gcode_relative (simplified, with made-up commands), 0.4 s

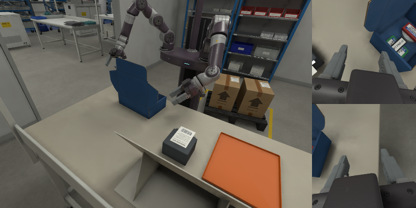R 547 -324 179, 76 21 -62, 29 -96 3, 64. L 613 247 167, 52 -58 -62, -75 -67 -1, 64. Base. Camera 1219 582 592, -67 -49 -56, -61 79 4

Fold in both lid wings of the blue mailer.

T1 G91 G1 X27.2 Y42.2 Z-7.2 A1.1 B1.2 C16.0 S64.4
T2 G91 G1 X46.4 Y-36.3 Z4.3 A-0.3 B0.0 C-11.7 S64.0
